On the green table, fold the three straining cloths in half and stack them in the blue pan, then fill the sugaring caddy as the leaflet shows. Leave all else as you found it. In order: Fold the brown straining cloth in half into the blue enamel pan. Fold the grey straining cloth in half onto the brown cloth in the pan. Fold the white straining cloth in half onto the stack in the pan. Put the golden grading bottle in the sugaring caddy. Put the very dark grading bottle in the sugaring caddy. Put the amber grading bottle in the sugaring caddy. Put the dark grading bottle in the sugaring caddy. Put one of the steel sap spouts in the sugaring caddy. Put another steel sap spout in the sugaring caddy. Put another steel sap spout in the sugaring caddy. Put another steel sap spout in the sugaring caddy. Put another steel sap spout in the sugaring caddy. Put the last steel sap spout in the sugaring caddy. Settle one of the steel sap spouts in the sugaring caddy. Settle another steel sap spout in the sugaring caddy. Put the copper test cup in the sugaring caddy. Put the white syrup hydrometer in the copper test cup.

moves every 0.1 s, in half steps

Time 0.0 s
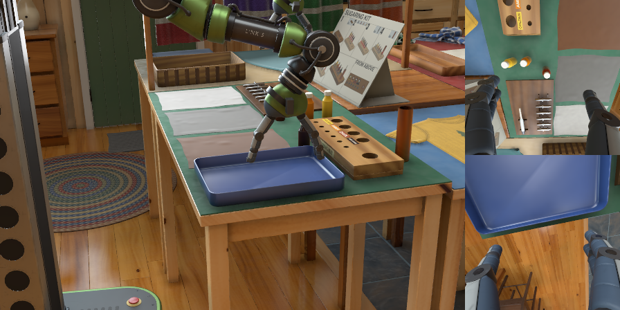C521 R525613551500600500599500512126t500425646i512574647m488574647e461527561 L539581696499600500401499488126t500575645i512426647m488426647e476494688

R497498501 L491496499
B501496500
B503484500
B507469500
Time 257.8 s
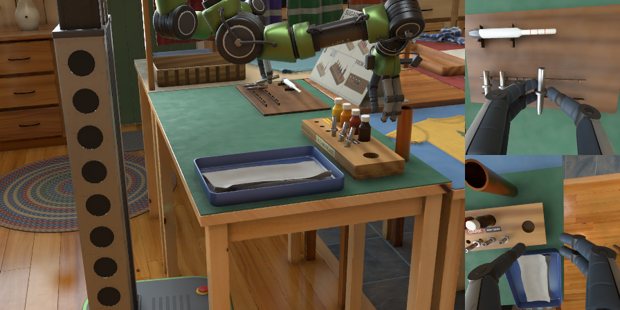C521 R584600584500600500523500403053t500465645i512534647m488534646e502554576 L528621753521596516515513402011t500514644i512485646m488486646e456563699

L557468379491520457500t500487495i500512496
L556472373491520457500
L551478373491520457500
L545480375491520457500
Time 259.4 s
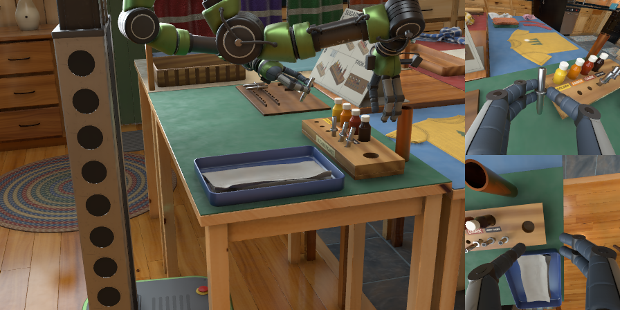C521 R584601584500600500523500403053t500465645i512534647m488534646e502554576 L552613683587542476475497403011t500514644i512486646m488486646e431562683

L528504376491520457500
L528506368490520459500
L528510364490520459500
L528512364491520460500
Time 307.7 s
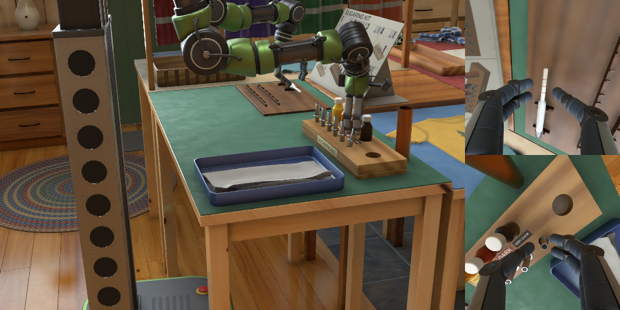C521 R574618611500600500463500407024t500479645i512520646m488520646e482562583 L551625763535593508409536478030t500524645i512477647m488476646e477556712

hold
hold
hold
Rt500503500i500498500m500498500
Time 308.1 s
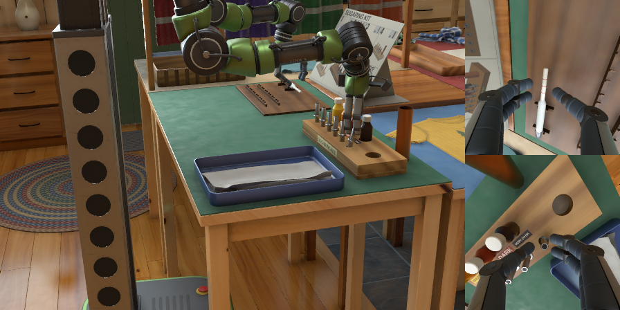C521 R574618611500600500463500407024t500479645i512520646m488520646e482562583 L551625763535593508409536478030t500524645i512477647m488476646e477556712

Rt500505500i500496500m500496500
hold
Rt500505500i500496500m500496500
Rt500505500i500496500m500496500
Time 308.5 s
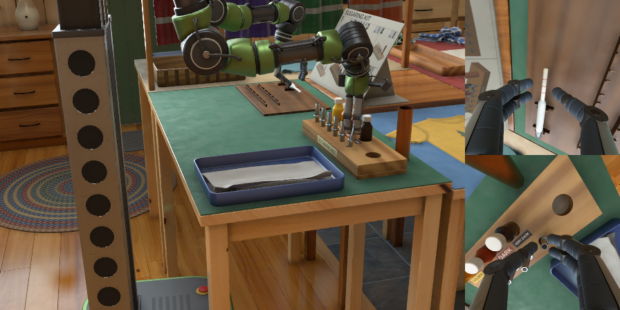C521 R574618611500600500463500407014t500485645i512515646m488516646e482562583 L551625763535593508409536478030t500524645i512477647m488476646e477556712

Ri500496500m500496500
Rt500505500i500496500m500496500
Rt500505500i500496500m500496500
Rt500505500i500496500m500496500
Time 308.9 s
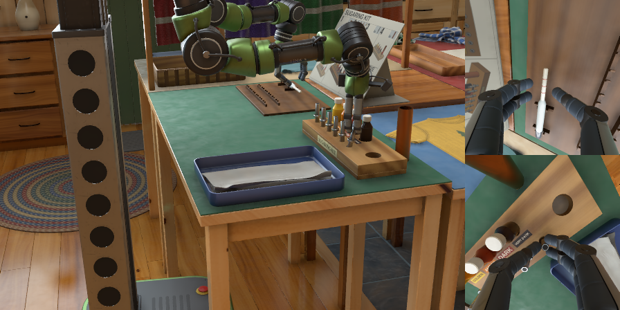C521 R574618611500600500463500407004t500490645i512511646m488512646e482562583 L551625763535593508409536478030t500524645i512477647m488476646e477556712

Rt500505500i500496500m500496500
Rt500501500i500499500m500499500
Rt500503498i500498499m500498499
hold
Rt500505498i500497499m500496499
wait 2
R496498499
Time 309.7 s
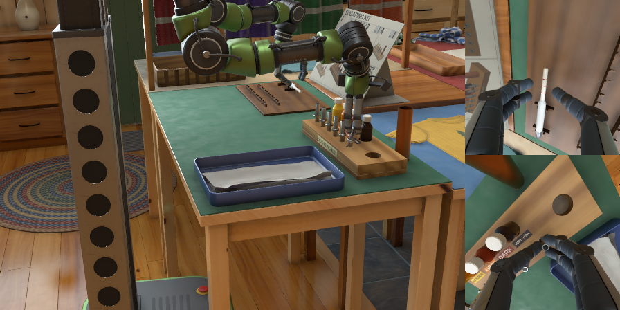C521 R574618611500600500463500407001t500492645i512510646m488510647e482562583 L551625763535593508409536478030t500524645i512477647m488476646e477556712

R494498501
R491498503
R489500505
R488500506
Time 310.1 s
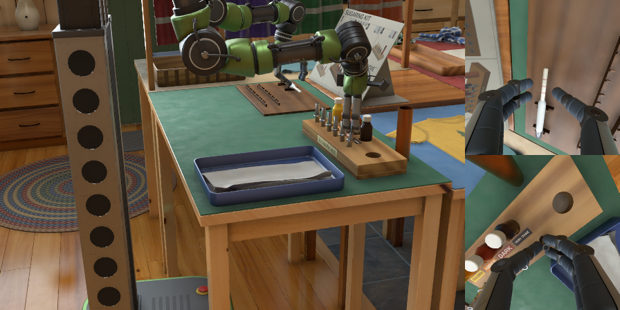C521 R573618611500600500463500407001t500492645i512509646m488511647e481562583 L551625763535593508409536478030t500524645i512477647m488476646e477556712

R488500506
R489498505
R491498503
R493498503
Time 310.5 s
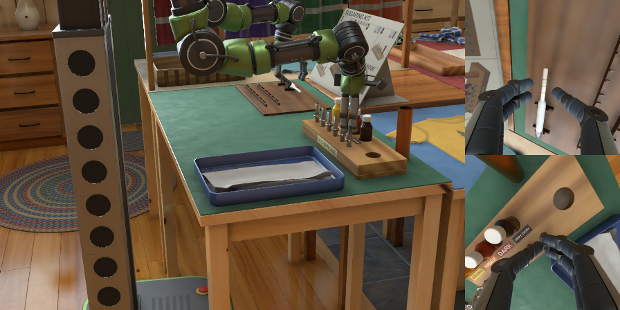C521 R572618612500600500463499407001t500492645i512509646m488511647e480562583 L551625763535593508409536478030t500524645i512477647m488476646e477556712

hold
hold
R497500501
hold
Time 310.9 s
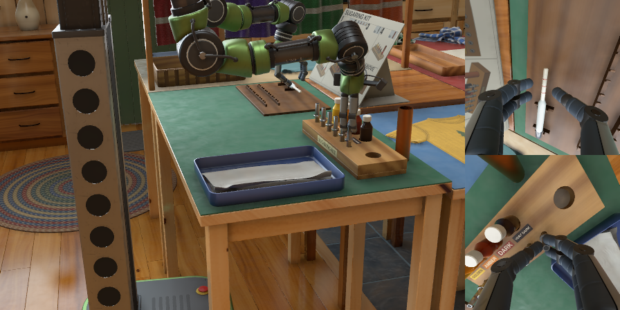C521 R571618613500600500463500407001t500492645i512509646m488511647e479562583 L551625763535593508409536478030t500524645i512477647m488476646e477556712

hold
R497500501
R499500502
hold
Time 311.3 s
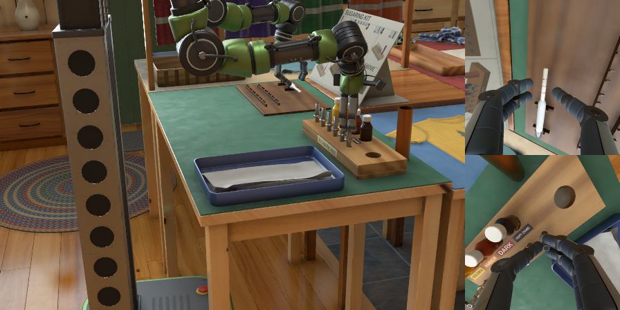C521 R571618613500600500463499407000t500492645i512509646m488511647e479562584 L551625763535593508409536478030t500524645i512477647m488476646e477556712

R499498502t500503499m500497499
Rt500499500i500501500m500500499
Rt500493500i500506500m500505499
Rt500488500i500509500m500508500
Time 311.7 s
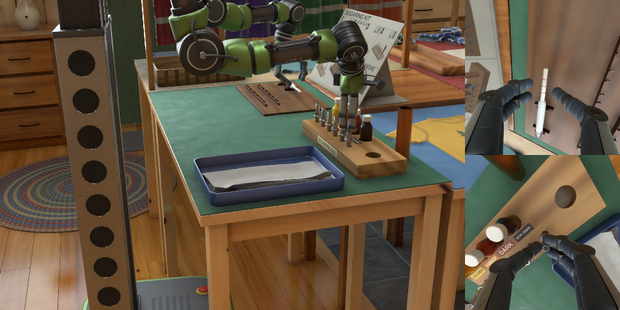C521 R571618613500600500463499407007t500489645i512512646m488513646e479562584 L551625763535593508409536478030t500524645i512477647m488476646e477556712

Ri500509500m500508500
Rm500505500
Rm500502500
hold
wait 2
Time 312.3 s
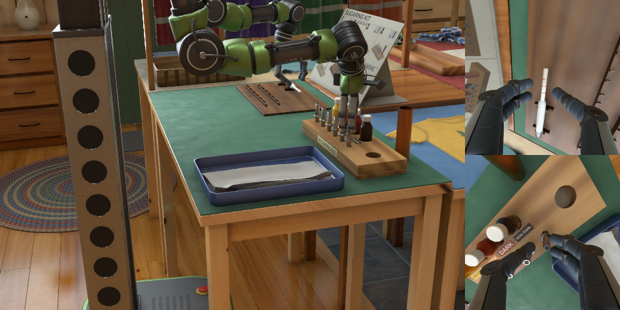C521 R571618613500600500463500407022t500480645i512519646m488519647e479562584 L551625763535593508409536478030t500524645i512477647m488476646e477556712

R498484499t500498500i500501500m500501500
R499470497t500495500i500504500m500504500
R505450496500498500500t500495500i500505500m500505500
R514438497500496500500
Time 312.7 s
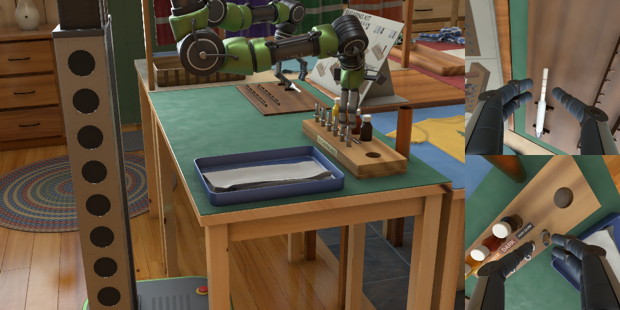C521 R572614613500600500463500407030t500476645i512523646m488523647e480562584 L551625763535593508409536478030t500524645i512477647m488476646e477556712

R532432496497494501500t500494500i500506500m500507500
R549432495497492501500t500496500i500504500m500504500
R562442494497492501500t500494500i500506500m500506500
R569450494497492501500
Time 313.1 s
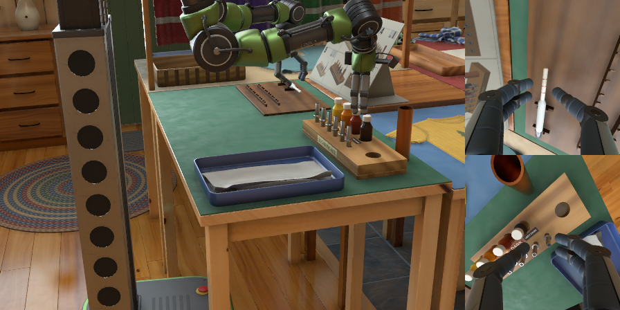C521 R579604613500600498467498406041t500470645i512529646m488529647e487560584 L551625763535593508409536478030t500524645i512477647m488476646e477556712

R577460495497492501500t500496500i500505500m500504500
R581464495497492501500t500496500i500504500m500504500
R583472496497490501500
R583478496497490501500i500502500m500503500
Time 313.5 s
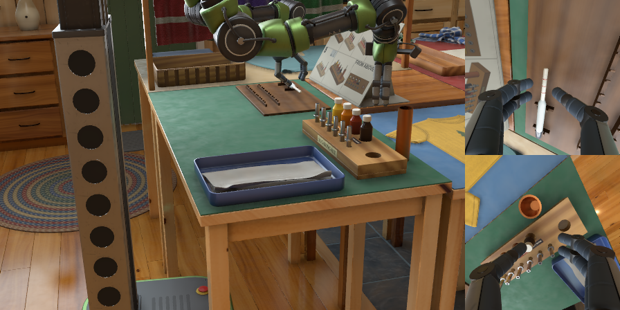C521 R590600612499600497471497404049t500466645i512532646m488532647e500555586 L551625763535593508409536478030t500524645i512477647m488476646e477557712

R580492497497492501500
R574506498m500501500
R559526499
R542540500m500499500
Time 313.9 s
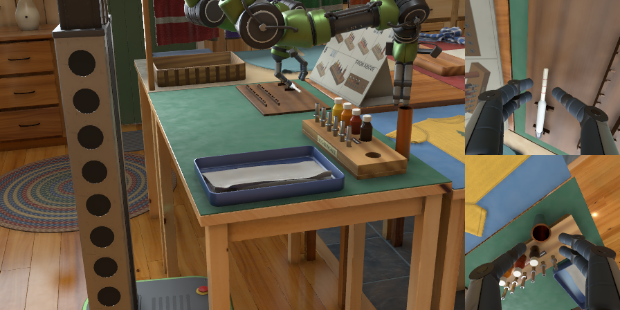C521 R602600612498600496474495404051t500466645i512533646m488534647e512549587 L551625763535593508409536478030t500524645i512477647m488476646e477557712

R523542499
R511538498t500501500
R503528499t500504500i500497500m500497500
R500520500t500501500i500500501m500499500
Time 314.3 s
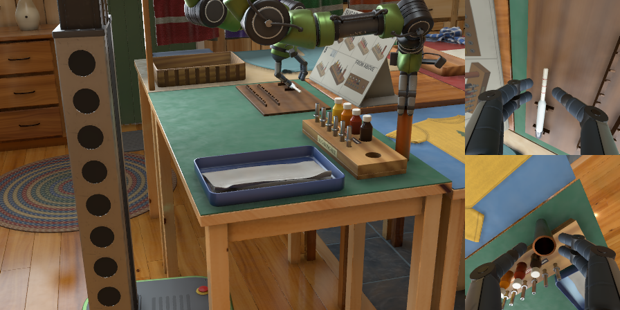C521 R605607612499600496474495404048t500467646i512532646m488532647e515546587 L551625763535593508409536478030t500524645i512477647m488476646e477557712

R500512500i500499500
R498508499
hold
hold
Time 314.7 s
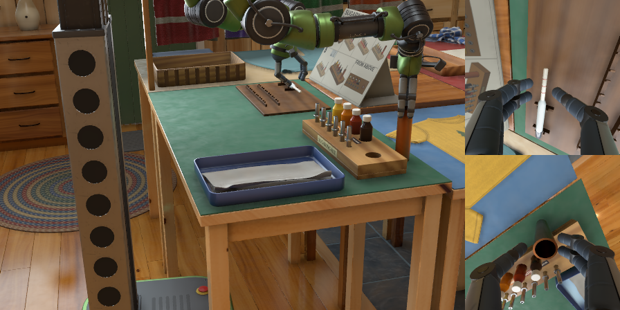C521 R605608612499600496474495404048t500467645i512532646m488532647e515546587 L551625763535593508409536478030t500524645i512477647m488476646e477557712

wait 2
R498498496t500502500i500499500m500498500
Rt500507499i500495499m500495499
Rt500505500i500495500m500495500
Rt500505500m500495500
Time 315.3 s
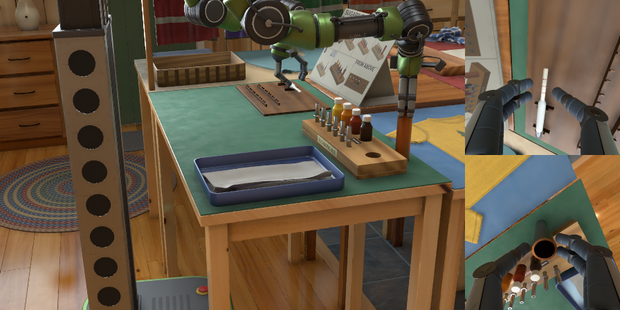C521 R605608612499600496474495404040t500471645i512529646m488528646e515546587 L551625763535593508409536478030t500524645i512477647m488476646e477557712

Rt500504500i500496500m500496500
Rt500504500i500496500m500495500
Rt500504500i500496500m500495500
Rt500504500i500496500
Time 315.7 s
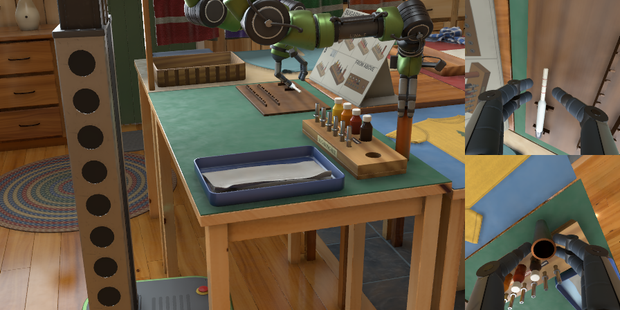C521 R605608611499600496474495404032t500475645i512524646m488524647e515546587 L551625763535593508409536478030t500524645i512477647m488476646e477557712

Rt500499500i500496500m500501500
Rt500503499i500498500m500497499
Rt500510497i500494498m500492498
Rt500513496i500493498m500490497
Rt500511497
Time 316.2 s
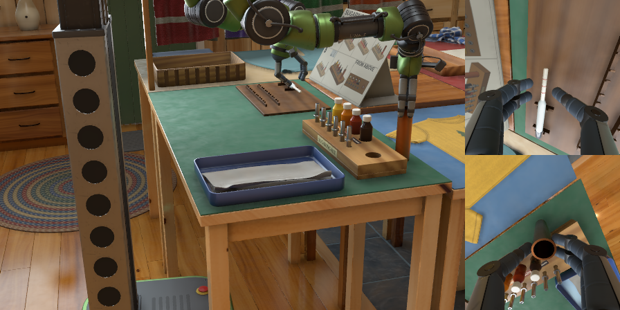C521 R605608611499600496474495404029t500477645i512523646m488523646e515546587 L551625763535593508409536478030t500524645i512477647m488476646e477557712

Rt500511497i500492498
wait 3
R498486496
R498470496
R496452495
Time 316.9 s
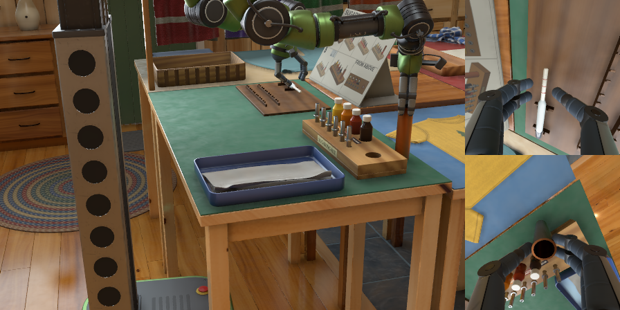C521 R606606611499600496474495404028t500477645i512523646m488523646e515547587 L551625763535593508409536478030t500524645i512477647m488476646e477557712

R493440495
R484434489i500491497m500490497
R471434482t500513496i500490497m500489497
R459450472t500514495i500488497m500488497
